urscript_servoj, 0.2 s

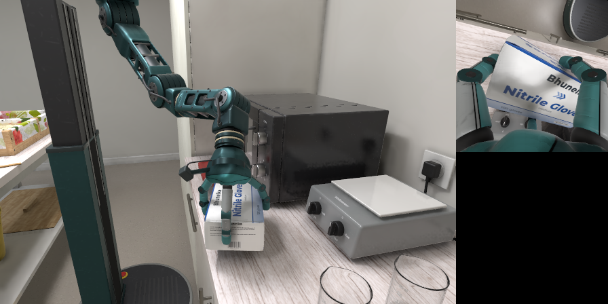R joints 61 46 49 -31 -68 -129, 321 -536 82, -1 0 -100, 30 95 -1, 129, tips 0 -65 155, 52 30 153, -81 47 144. Torso joints 811. Camera 206 -1026 403, 21 92 -32, 97 -23 0
servoj([1.0578, 0.8095, 0.8496, -0.5351, -1.1884, -2.2443])
rq_move(32)
set_thumb([0.000, -0.065, 0.155])
set_index([0.052, 0.030, 0.153])
set_middle([-0.081, 0.047, 0.144])
set_torso([0.811])

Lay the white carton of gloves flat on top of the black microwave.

servoj([1.0638, 0.8086, 0.8888, -0.5095, -1.2141, -2.2768])
rq_move(58)
set_thumb([0.000, -0.054, 0.155])
set_index([0.028, 0.014, 0.150])
set_middle([-0.063, 0.038, 0.151])
